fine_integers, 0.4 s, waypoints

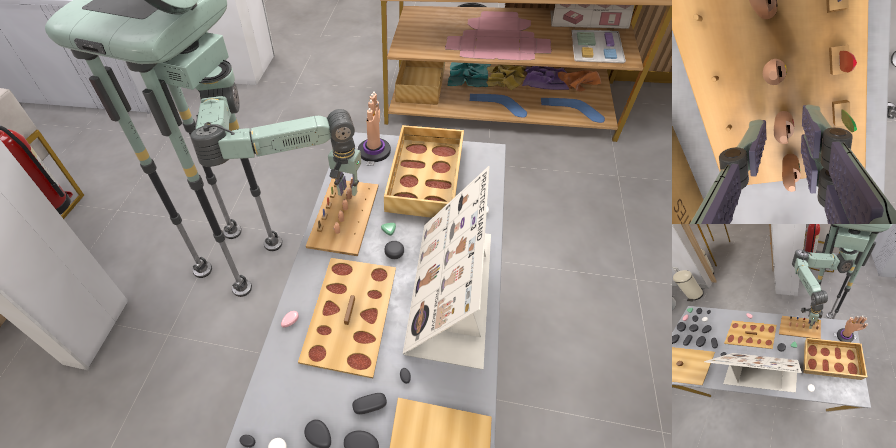R 738 -97 53, 0 1 -100, -100 -4 0, 30. Base. Camera 1274 -1027 1125, -36 55 -75, 89 44 -10
73820,-9652,5292,-22643,21680,15,2965,0,0,0

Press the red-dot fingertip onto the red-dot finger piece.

73792,-9662,4017,-22638,21680,0,2965,3,-15,1
